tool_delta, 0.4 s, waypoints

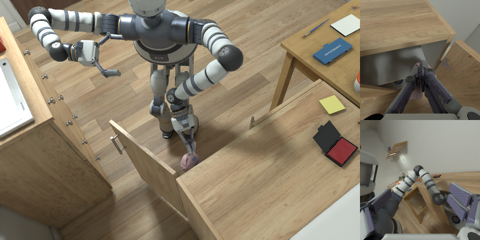R -282 730 744, 99 7 -9, -11 41 -91, 120. L -58 1081 533, 23 69 -69, -95 -1 -32, 3. Camera 1866, -8 84 53, 100 10 0

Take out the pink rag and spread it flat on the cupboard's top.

R522495498500500502500 L513500485501499500501
